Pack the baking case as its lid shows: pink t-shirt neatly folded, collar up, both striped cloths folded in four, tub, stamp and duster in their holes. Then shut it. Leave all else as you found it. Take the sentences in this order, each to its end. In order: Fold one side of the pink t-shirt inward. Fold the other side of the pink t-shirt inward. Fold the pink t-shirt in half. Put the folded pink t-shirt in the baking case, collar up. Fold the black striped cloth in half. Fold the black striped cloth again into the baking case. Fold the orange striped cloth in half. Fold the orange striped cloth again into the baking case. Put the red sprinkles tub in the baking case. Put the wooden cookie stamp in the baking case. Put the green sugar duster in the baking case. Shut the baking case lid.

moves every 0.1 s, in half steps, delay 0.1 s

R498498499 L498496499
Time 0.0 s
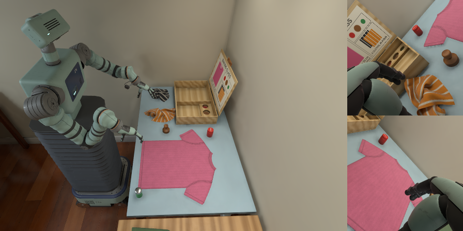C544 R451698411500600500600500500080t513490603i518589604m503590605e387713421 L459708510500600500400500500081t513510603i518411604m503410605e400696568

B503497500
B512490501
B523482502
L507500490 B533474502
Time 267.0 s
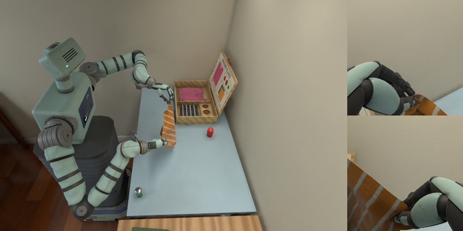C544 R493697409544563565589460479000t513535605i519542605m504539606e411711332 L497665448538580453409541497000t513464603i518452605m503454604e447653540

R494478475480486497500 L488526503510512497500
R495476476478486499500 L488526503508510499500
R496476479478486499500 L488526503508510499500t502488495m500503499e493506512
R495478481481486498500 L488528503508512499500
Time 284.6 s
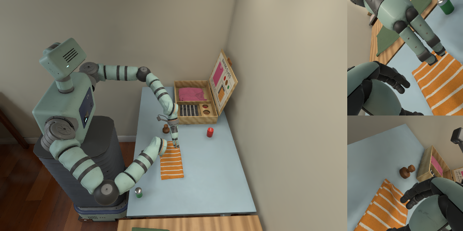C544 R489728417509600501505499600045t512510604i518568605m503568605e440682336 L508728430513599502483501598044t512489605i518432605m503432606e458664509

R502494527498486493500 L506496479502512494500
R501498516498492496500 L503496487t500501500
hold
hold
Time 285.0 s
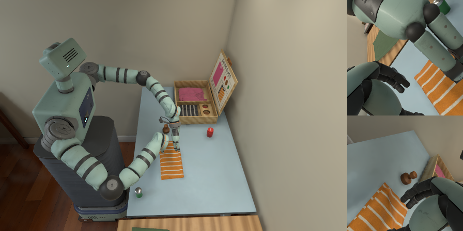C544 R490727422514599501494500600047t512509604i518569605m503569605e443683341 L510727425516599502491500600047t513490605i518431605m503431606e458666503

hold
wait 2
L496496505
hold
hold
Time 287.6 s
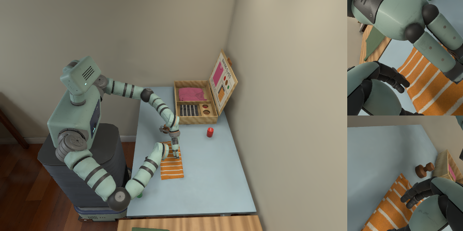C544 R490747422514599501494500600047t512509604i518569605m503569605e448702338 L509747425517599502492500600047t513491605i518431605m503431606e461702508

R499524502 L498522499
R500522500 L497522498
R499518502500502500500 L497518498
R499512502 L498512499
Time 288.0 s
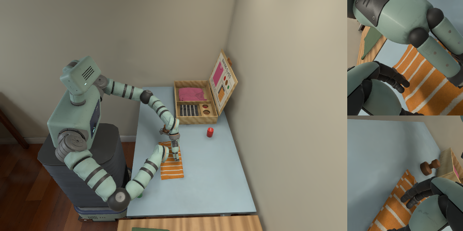C544 R490752422514599501494500600047t512509604i518569605m503569605e447705339 L509752424517599502491500600047t513491605i518431605m503431606e460705506

R499506502 L497506500
R497500500
hold
hold
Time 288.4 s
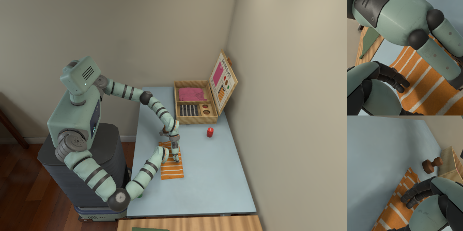C544 R490754422514599501495500600047t512509604i518569605m503569605e446707339 L509754424517599502491500600047t513491605i518431605m503431606e459706505

R499498502
R499500502 L499500502
L499502502
R499500502 L499502502
L499502502
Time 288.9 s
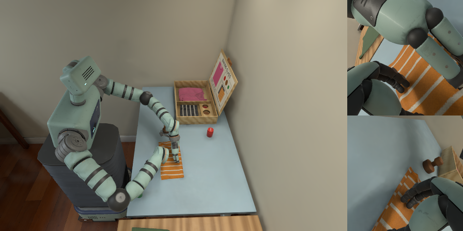C544 R490755422514599501495500600047t512509604i518569605m503569605e446707339 L510755424517599502491500600047t513491605i518431605m503431606e459706505

R497500500 L499502502
Rt500502500i499499500m501500500 L499502502t500498500i500501500m500501500
R499500502t501507500i499496500m501498500 L498502503t500493499i500505499m500503499
Rt501512499i499493499m500496499 L498504503t500487499i500508500m500505499
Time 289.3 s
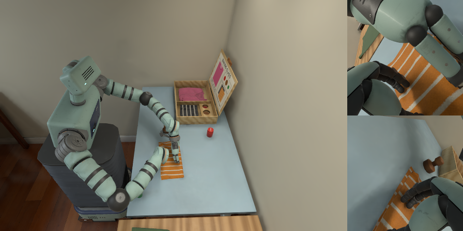C544 R490755422514599501495500600047t512510604i518569605m503569605e446707339 L510756424517599501491500600046t513490605i518431605m503431606e459707505

R499500502t501513498i500491499m500495499 L499502502t501486498i500509499m500505499
Rt500509499i500494500 Lt501492499m500504500
R499500502t500503500m500497500 Lt500497500i500505500m500504500
Rt500499501 L498502503t500501500
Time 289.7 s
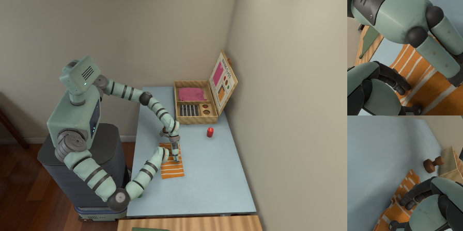C544 R490756422514599501495500600028t513522603i517561605m504564604e446707339 L510756424517599501491500600027t514478603i517439604m503437605e459707505

R500502500t500497501m500498501 Lt499502501i500501501
R500502500 L500504503
Rt500497500i500501500m500500501 L500504503t500504500i500499500m500499500
Rt500494500i500503500m500502500 Lt500506500i500496500m500496500
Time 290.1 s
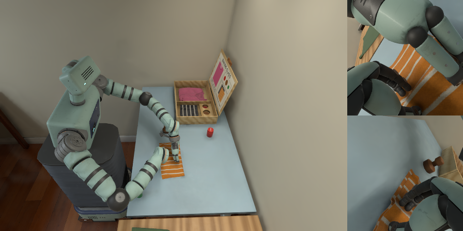C544 R490756422514599501495500600029t513520604i517561605m503562605e446707339 L510756424517599501491501600027t513479604i517440605m504439605e459707505

Rt500493501i501505501m500503500 Lt500507500i500495500m500495500
Rt500493501 Lt500507501i501494501
Ri501505501 L499502502i501494501
Rt500496500i500505501m500501500 Lt500504501i501494501
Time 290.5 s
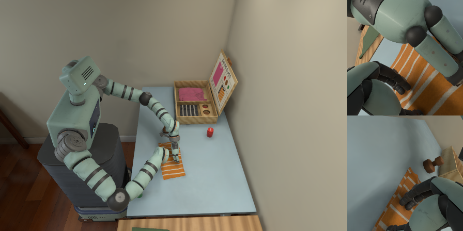C544 R490756422514599501495500600037t513514605i518563605m503565605e446707339 L510756424517599501491500600037t513486604i517438605m503434605e459707505

Ri500505500 Lt500503500
R497500500t500499500i500503501m500499500 Lt500499500i500498500
Rm500499500 Lt500493499i500503500m500501500
R500502500t500506500i500497500m500498500 Lt501487498i500507499m500503500
Rt501512498i500492498m500497499 Lt501482497i500511499m500505500
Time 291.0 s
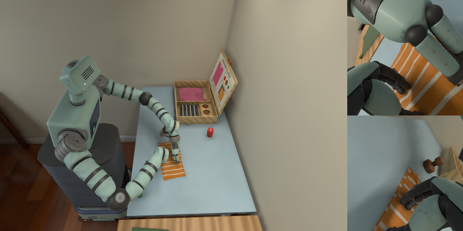C544 R490755422514599501495500600040t513512605i517565606m503565605e446707339 L510756424517599501491500600037t512485604i517436605m503434605e459707505

Rt501518497i500488498m500495499 Lt501485497i500511498m500505499
R499500502t501516497i500488498m500494499 Li500508499m500505499
Rt501512497i500491498m500494499 Lt500496500m500504500
R499500502i500495499m500495499 Lt500502501i500500501
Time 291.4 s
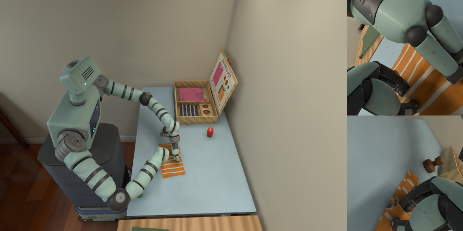C544 R490756422514599501495500600015t514528602i517554604m503560604e446707339 L510756424517599501491500600014t514470601i517447603m504440604e459707505

Rt500500501i500498500m500497500 L498502503t500504502
R497500500t499496502i500500501m500499501
Rt499494502i500502501 Lt500504501
Li500498501
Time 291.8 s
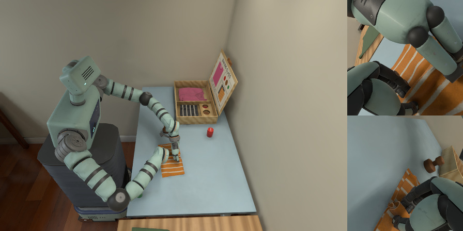C544 R490756422514599501495500600011t513529603i517551603m504556604e446708339 L510756424517599501491500600015t513472603i517447604m504442605e459707505

R500502500t500497501i500502501m500499500
Rt500497501i501503501m500501500 Lt500504501i501497501
Rt500495501i501506501m500502500 Lt500505501i501495501
Rt500493501i501507501 L499504502t500506501i501494501m500499500
R499500502i500508502 Lm500499501
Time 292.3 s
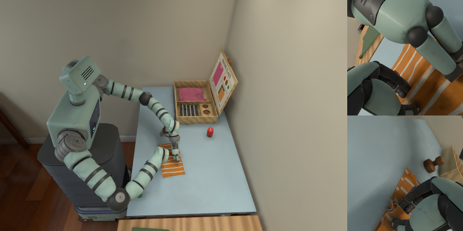C544 R490756422514599501495500600017t513525603i518553604m503557605e446708339 L510756424517599501491500600019t513476604i517447604m504442605e459707505

Rt500494501i500507502m500501500 Lt500505501i500494502
Rt500499500i500505501 Lt500502501
R500502500t501506499i500499500m500499500 Lt501495499i500500501m500501499
Rt501513497i500495499m500497499 L499502502t501489498i500504499m500504499
Rt502517496i500492498m500495499 Lt501488497i500505499
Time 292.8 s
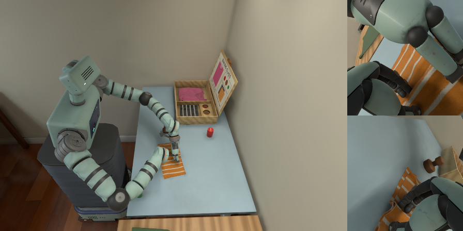C544 R490756422514599501495500600023t513521604i518557605m503558605e446707339 L510756424517599501491500600022t512478604i517445605m504441605e459707505

L499504502t501488497i500506498m500504499
Ri500495499m500496499 L498502503t501490497i500506499m500504499
Rt500505499i500496500 Li500505499
Rm500497500 Lt500494498m500503499
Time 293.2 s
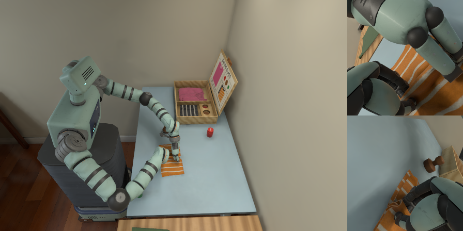C544 R490756422514599501495500600004t514536601i518551603m503554604e446708339 L510756424517599501491500600005t514465601i517450603m504446604e459707505

Rt500505499i500495499m500497500 L499502502i500505499
R497502500 L499504502t500496499i500504499m500502500
Rt500502500i500497500 Lt500497500i500503500m500501501
Rt500499500i500499500m500499500 Lt500499500i500501500m500500501
Rt500502500i500498500m500498500 Lt500497499i500503499m500501500
Lt500496499i500504499
Rt501506498i500496499m500498499 Lt500493498i500506499m500502500
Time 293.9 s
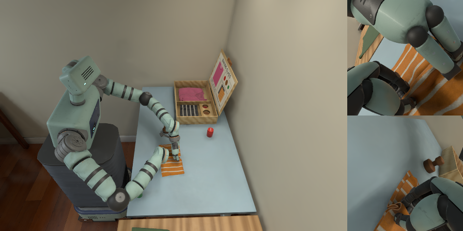C544 R490756422514599501495500600002t513535602i518549604m503551604e446708339 L510756424517599501491500600002t514465602i517451604m504449604e459707505

Rt501509497i500493498m500496499 Lt501492497i500507498m500503499
L498502503t501491497
Rt501509497 Li500507497m500503499
Rm500496499 L499504502
R498502499t501510496 Lt500491496
Ri499492497
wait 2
R500500500 L499502502
R500498500 L499500502
R500494500 L499496502
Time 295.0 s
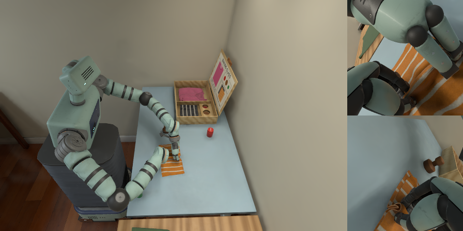C544 R490756422514599501495500600001t513535602i517549604m503550605e446707339 L510756424517599501491500600001t514465602i518451604m503451604e459707505

R499488502 L498488503
R497480500 L496480502i499508498
R497472500 L497474500
R499464502 L499466502
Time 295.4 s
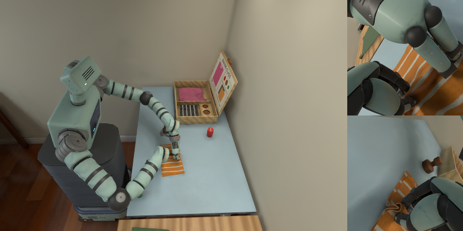C544 R490754422514599500495500600001t513535603i517549604m503549605e447706339 L510754424517599502491500600001t514465602i518451604m503451604e459706505

R500458503 L499458502t501490496
R500454503 L500452500i500508497
R499452502 L500452503
R499454502 L500452503
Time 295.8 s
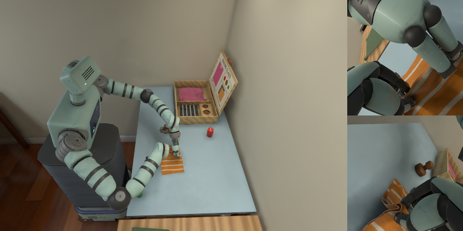C544 R491745422514599500495500600001t513535603i517549604m503549605e448701338 L510746424517599502491500600001t514465602i517452605m503451604e461702506

R500460503 L499460502m500502499
R499476502 L498476499
hold
hold
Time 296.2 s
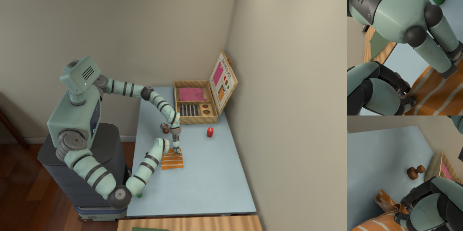C544 R491737422514599500495500600001t513535603i517549604m503549605e449697338 L511738424517599502491500600001t514465602i518452605m503452604e462697507

L498498503
R499498502
hold
R499490502 L499490502
R499478502 L499478502
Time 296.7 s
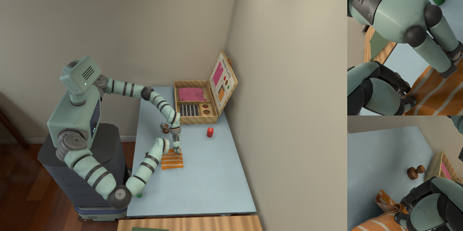C544 R491738422514599501495500600001t513535603i517549604m503549605e449697338 L511738424517599502491500600000t514465602i518452605m503452604e462697507

R500468500 L499468502
R503462502 L502460501
R505458504 L506456502
R508456503 L508456503500502500500
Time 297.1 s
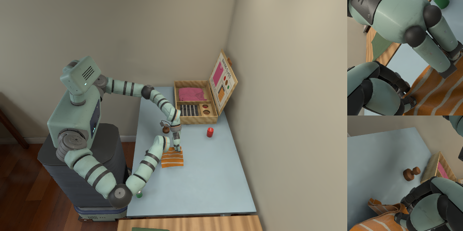C544 R492732422514599500495500600001t513535603i517549604m503549605e450693338 L511732424517599502491500600000t514465602i518452605m503452604e463694507

R511456506500502500500 L509456504
R514456505500504500500 L513456503500504500500
R517456508500504500500 L518458503500506500500
R520462507500504500500 L519460505498504499500
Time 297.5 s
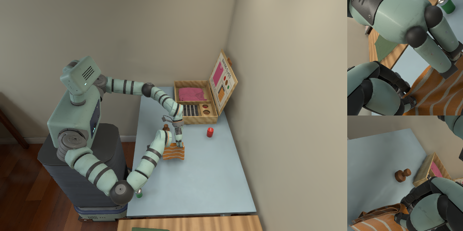C544 R494722423514599500496500600001t513535603i517549604m503549605e453688339 L514723424517599502493500600000t514465602i518452605m503452604e464689505

R520468507500504500500 L518466506498504499500
R517472508 L516470505
R511480506 L512480504
R503488502 L503490502
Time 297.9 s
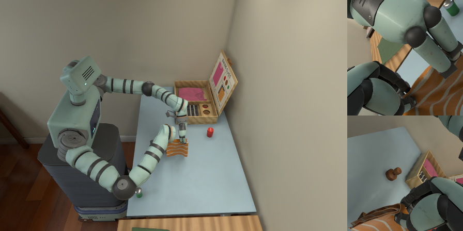C544 R499716424514599500499500600001t513535603i517549604m503549605e455684342 L519716425517599500496500600000t514465602i518452605m503452603e465684502

hold
L497496500
hold
hold
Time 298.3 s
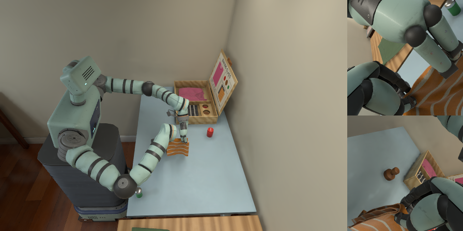C544 R500714424514599500499500600001t513535603i517549604m503549605e456683342 L519715425517599500496500600000t514465602i518452605m503452603e465684501

L498498503500502500500
hold
L496496502
B501502500
